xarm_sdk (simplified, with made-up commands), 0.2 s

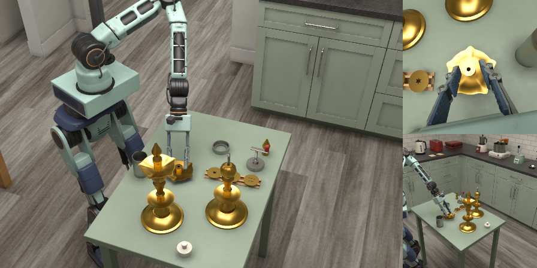R 434 33 847, 37 -44 -82, -77 -64 -1, 44. Base. Camera 1396 -890 2132, -51 56 -65, 74 67 -1
arm.set_servo_cartesian([434.1, 32.8, 846.5, -179.6, -35.1, -50.5])
arm.set_gripper_position(271)
base.move(0.0, 0.0, 0.0)

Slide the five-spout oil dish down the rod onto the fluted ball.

arm.set_servo_cartesian([436.4, 30.1, 841.8, -179.5, -35.0, -50.5])
